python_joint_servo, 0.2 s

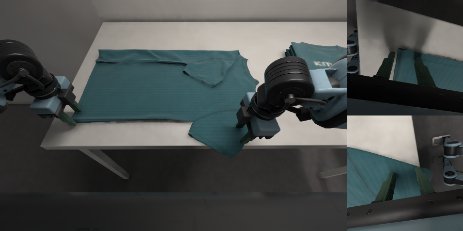R joints 110 53 -85 127 -98 90 -15, 406 -210 822, -1 1 -100, -100 0 1, 42. L joints 96 62 -66 113 -101 95 -41, 468 325 821, 0 0 -100, 100 1 0, 42. Torso joints 343. Base. Head 0 57. Camera 205 0 1230, 54 0 -84, 0 -100 0
right.servo_j([1.917, 0.921, -1.489, 2.224, -1.711, 1.577, -0.269])
right.gripper.move(0.042)
left.servo_j([1.667, 1.089, -1.155, 1.979, -1.756, 1.656, -0.722])
left.gripper.move(0.042)
torso.move(0.343)
base.move(0.000, 0.000, 0.000)
head.move(0.000, 0.998)

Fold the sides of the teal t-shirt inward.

right.servo_j([1.914, 0.921, -1.490, 2.224, -1.714, 1.575, -0.268])
left.servo_j([1.665, 1.089, -1.156, 1.979, -1.757, 1.654, -0.722])
